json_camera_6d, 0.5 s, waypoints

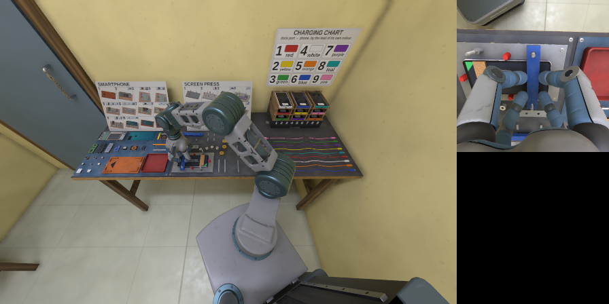R -242 26 814, 0 62 79, -73 -54 42, 33, tips 0 -26 157, 26 0 157, 0 26 157, -26 0 157. Base. Head -27 52. Camera 717, 0 -62 -79
{"arm": {"position": [-0.242, 0.026, 0.814], "rotation": [-0.685, 0.574, -0.449, -0.728, -0.540, 0.422], "gripper": 0.033, "thumb": [0.000, -0.026, 0.157], "index": [0.026, 0.000, 0.157], "middle": [0.000, 0.026, 0.157], "ring": [-0.026, 0.000, 0.157]}, "base": [0.000, 0.000, 0.000], "head": [-0.463, 0.907]}

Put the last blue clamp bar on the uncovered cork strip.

{"arm": {"position": [-0.237, -0.056, 0.842], "rotation": [-0.174, 0.775, -0.607, -0.985, -0.138, 0.106], "gripper": 0.033, "thumb": [0.000, -0.026, 0.158], "index": [0.027, 0.000, 0.157], "middle": [0.000, 0.026, 0.157], "ring": [-0.026, 0.000, 0.157]}, "base": [0.000, 0.000, 0.000], "head": [-0.463, 0.907]}
